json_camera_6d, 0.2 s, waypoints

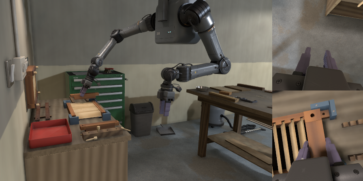R -430 31 1620, -45 89 -2, -40 -18 90, 38. L 149 120 1100, -10 99 12, -37 -15 92, 35. Base. Camera 458, 2 -98 -20
{"right": {"position": [-0.430, 0.031, 1.620], "rotation": [-0.798, -0.412, -0.439, -0.400, -0.181, 0.898], "gripper": 0.038}, "left": {"position": [0.149, 0.120, 1.100], "rotation": [-0.923, -0.045, -0.382, -0.372, -0.153, 0.916], "gripper": 0.035}, "base": [0.000, 0.000, 0.000]}

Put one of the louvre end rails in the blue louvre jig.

{"right": {"position": [-0.443, 0.036, 1.646], "rotation": [-0.796, -0.412, -0.444, -0.403, -0.186, 0.896], "gripper": 0.029}, "left": {"position": [0.149, 0.120, 1.099], "rotation": [-0.923, -0.045, -0.382, -0.372, -0.153, 0.916], "gripper": 0.035}, "base": [0.000, 0.000, 0.000]}
